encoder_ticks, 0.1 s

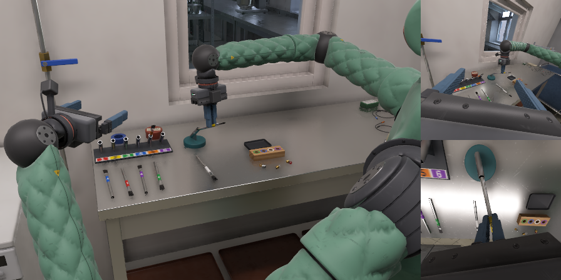R joints 98 43 -91 111 -76 92 89, 692 -125 116, -13 5 -99, -35 -94 0, 8. L joints 34 41 3 114 -66 71 -36, 703 308 299, 27 -96 -7, -96 -26 -8, 110. Torso joints 552. Camera 41 836 618, 51 -74 -44, -83 -56 0
3160,2538,1012,3312,1184,3092,3056,8,2437,2519,2080,3346,1295,2857,1641,110,552

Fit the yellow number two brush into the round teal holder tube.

3155,2534,1017,3289,1214,3103,3041,0,2437,2519,2079,3346,1295,2857,1641,110,552
